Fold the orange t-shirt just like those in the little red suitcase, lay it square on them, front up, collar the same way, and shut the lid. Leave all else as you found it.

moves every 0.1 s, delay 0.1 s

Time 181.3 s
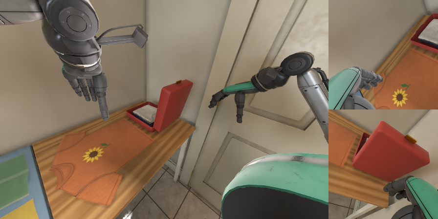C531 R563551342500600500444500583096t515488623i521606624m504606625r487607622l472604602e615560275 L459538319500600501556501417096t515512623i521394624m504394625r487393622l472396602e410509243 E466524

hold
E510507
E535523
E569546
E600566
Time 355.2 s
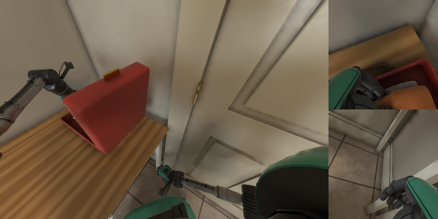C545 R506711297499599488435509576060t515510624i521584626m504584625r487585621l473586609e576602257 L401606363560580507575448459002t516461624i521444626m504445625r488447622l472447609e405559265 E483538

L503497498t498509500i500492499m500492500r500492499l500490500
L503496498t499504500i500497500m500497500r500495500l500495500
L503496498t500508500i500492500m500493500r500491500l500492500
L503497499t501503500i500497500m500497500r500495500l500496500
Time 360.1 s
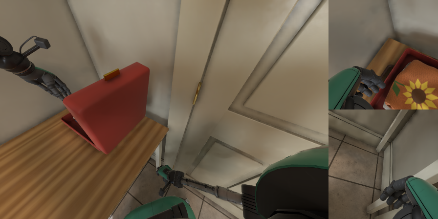C545 R506711297499599488435509576060t515510624i521584626m504584625r487585621l473586609e576602257 L395577346534592483545467417073t515497624i521409625m504409625r488409622l473409608e391552253 E483538

L499496485504513505500t500501500l500499500
L499496485504513504500l500499500
L499496484504512504500
L499496484504512504500
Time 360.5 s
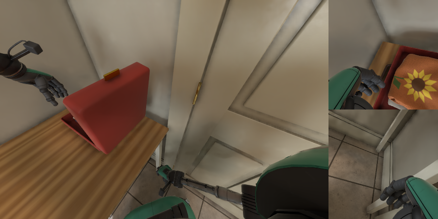C545 R506711297499599488435509576060t515510624i521584626m504584625r487585621l473586609e576602257 L394576339524595483531476408075t515498624i521408625m504409625r488408622l472407608e387553246 E483538

L499497484504512504500
L499497485504512504500
L498497485504511504500
L499497484503511504500e491496480
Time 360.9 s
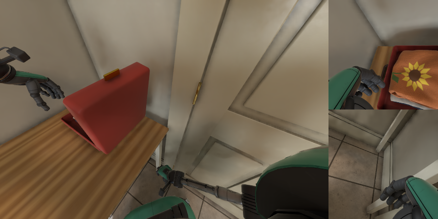C545 R506711297499599488435509576060t515510624i521584626m504584625r487585621l473586609e576602257 L393574333515598486516483403075t515498624i521408625m504409625r488408622l473408608e383553239 E483538

L499498484503511504500
L498498485503511504500
L498498486504510503500
L498498486503509503500
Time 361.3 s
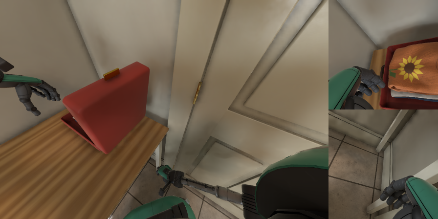C545 R506711297499599488435509576060t515510624i521584626m504584625r487585621l473586609e576602257 L392574327507599489501489401075t515498624i521408625m504409625r488408622l473408608e380552230 E483538

L499499487503508503500
L499500488503508503500
L498500488502508503500
L499499489502507502500
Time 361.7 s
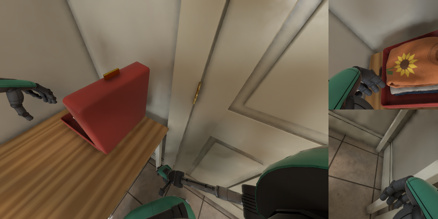C545 R506711297499599488435509576060t515510624i521584626m504584625r487585621l473586609e576602257 L391573322501600493490493401075t515498624i521408625m504409625r488408622l473408608e378550223 E483538

hold
L500500498
L500500500500500500500
hold
Lt500496500i500504500m500503500r500503500l500503501
L502499501499497499500t500491500i500510500m500509500r500508500l500509501
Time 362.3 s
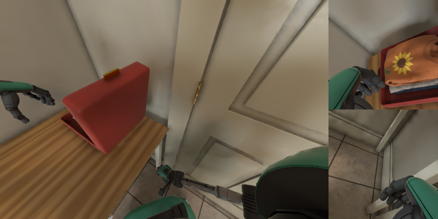C545 R506711297499599488435509576060t515510624i521584626m504584625r487585621l473586609e576602257 L391573319499600494485494401075t515498624i521408625m504409625r488408622l473408608e377549219 E483538

L504500503498494497500t500498500i500502500m500501500r500507500l500505501
L506500504498493496500t501489500i500506500m500503500r500507500l500504500
L507500505498492496500t500498500m500502500r500502500
L508500505498491496500t500496500i500506500m500505500r500505500l500504500
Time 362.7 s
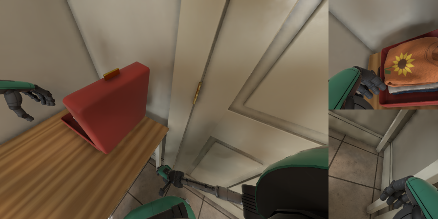C545 R506711297499599488435509576060t515510624i521584626m504584625r487585621l473586609e576602257 L393573320503600492491493401064t515492624i521414625m504413625r488415622l473415609e378550221 E483538

L510500506498490495500t500497500i500504500m500505500
L511501507497489494500t500497500m500505500
L512501508497489494500t501487499i500507500m500503500
L513501509497488494500t500499500i500501500
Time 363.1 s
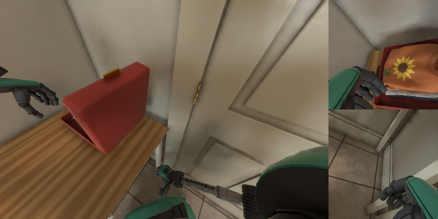C545 R506711297499599488435509576060t515510624i521584626m504584625r487585621l473586609e576602257 L397573323512599490505490401052t515487624i521420625m504419625r488420622l473419609e379552225 E483538

L514500509497488495500i500499500m500501500
L515501509497488494500
L516502510497488494500t500498500i500503500m500502500r500503500l500501500
L517502510497487494500t500495500i500505500m500505500r500505500l500504500
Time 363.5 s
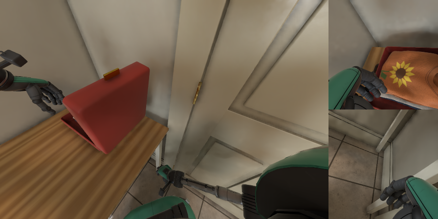C545 R506711297499599488435509576060t515510624i521584626m504584625r487585621l473586609e576602257 L403574327522597489521484404049t515485624i521421625m504420625r488420622l473419609e381554230 E483538

L517501510497487495500r500505500
L518503511497487495500t500496500i500504500m500505500r500505500l500504500
L519505511498487495500i500501500m500501500l500504500
L519506511498488495500t501487497i500507499m500503499
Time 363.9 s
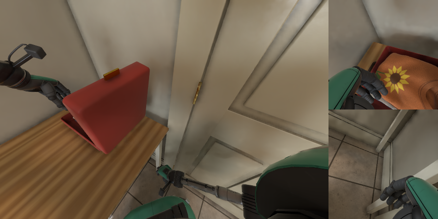C545 R506711297499599488435509576060t515510624i521584626m504584625r487585621l473586609e576602257 L410575331532594490537477410039t515480624i521426625m504425625r488426622l473423609e384556237 E483538

L519506511498488495500t500499500i500501500m500501500
L519507512498489496500t500489498i500506499m500504499
L520508512498489496500t499506502i500498501m500501501
L519508511498490496500e508503512
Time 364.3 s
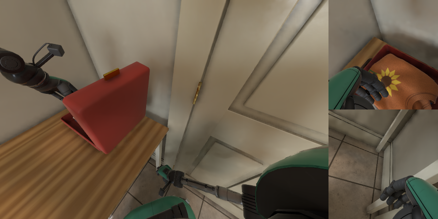C545 R506711297499599488435509576060t515510624i521584626m504584625r487585621l473586609e576602257 L418578336540591493550472418030t516474623i521430625m504428625r488428622l473426609e387558243 E483538

L518508510499491497500
L516507509499492497500t500503500
L514506508499493497500
L508504505499495498500
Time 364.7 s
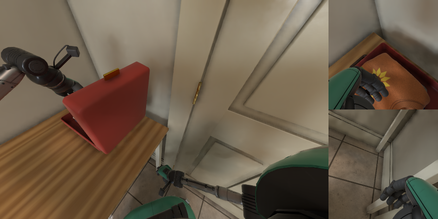C545 R506711297499599488435509576060t515510624i521584626m504584625r487585621l473586609e576602257 L426581341545589497559467426035t515478625i521429626m504428626r488428622l473426609e391560248 E483538

L503501502
hold
hold
hold
